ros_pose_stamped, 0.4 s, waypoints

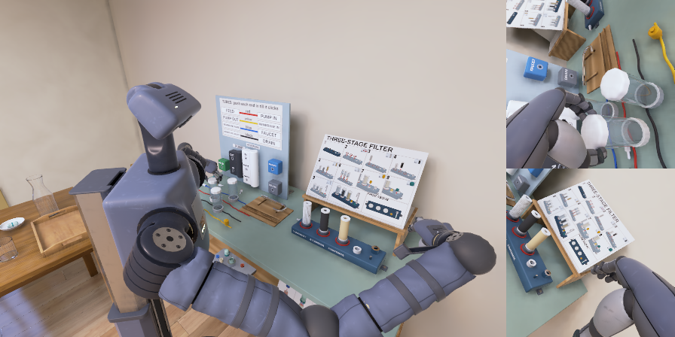R 698 -140 260, 29 31 -91, 22 90 37, 96, tips 15 -12 123, 21 106 124, 4 106 125, -13 107 122, -28 104 102. L 120 611 141, 14 35 -93, -92 39 1, 46, tips 15 -17 124, 24 -78 125, 6 -78 125, -10 -42 56, -22 -41 51. Base. Camera 213 -602 742, 9 91 -41, 99 -12 -3
right_pose: {position: {x: 0.6977, y: -0.1400, z: 0.2598}, orientation: {x: 0.139, y: 0.967, z: 0.176, w: 0.124}}
right_gripper: {position: 0.0960}
right_thumb: {thumb_x: 0.0150, thumb_y: -0.0120, thumb_z: 0.1231}
right_index: {index_x: 0.0211, index_y: 0.1057, index_z: 0.1242}
right_middle: {middle_x: 0.0040, middle_y: 0.1063, middle_z: 0.1253}
right_ring: {ring_x: -0.0125, ring_y: 0.1067, ring_z: 0.1216}
right_little: {little_x: -0.0281, little_y: 0.1044, little_z: 0.1022}
left_pose: {position: {x: 0.1204, y: 0.6112, z: 0.1409}, orientation: {x: -0.541, y: 0.819, z: 0.111, w: 0.156}}
left_gripper: {position: 0.0457}
left_thumb: {thumb_x: 0.0154, thumb_y: -0.0171, thumb_z: 0.1243}
left_index: {index_x: 0.0238, index_y: -0.0780, index_z: 0.1253}
left_middle: {middle_x: 0.0064, middle_y: -0.0775, middle_z: 0.1252}
left_ring: {ring_x: -0.0102, ring_y: -0.0415, ring_z: 0.0564}
left_little: {little_x: -0.0217, little_y: -0.0413, little_z: 0.0511}
base: {forward: 0.0000, left: 0.0000, turn_left: 0.000}

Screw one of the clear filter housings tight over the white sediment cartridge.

right_pose: {position: {x: 0.6975, y: -0.1407, z: 0.2598}, orientation: {x: 0.139, y: 0.967, z: 0.176, w: 0.124}}
left_pose: {position: {x: 0.2052, y: 0.5572, z: 0.1374}, orientation: {x: -0.517, y: 0.834, z: 0.105, w: 0.162}}
left_gripper: {position: 0.0311}
left_thumb: {thumb_x: 0.0182, thumb_y: -0.0516, thumb_z: 0.1142}
left_index: {index_x: 0.0219, index_y: -0.0593, index_z: 0.1215}
left_middle: {middle_x: 0.0060, middle_y: -0.0600, middle_z: 0.1203}
left_ring: {ring_x: -0.0100, ring_y: -0.0434, ring_z: 0.0556}
left_little: {little_x: -0.0213, little_y: -0.0413, little_z: 0.0509}
base: {forward: -0.0002, left: 0.0000, turn_left: 0.000}
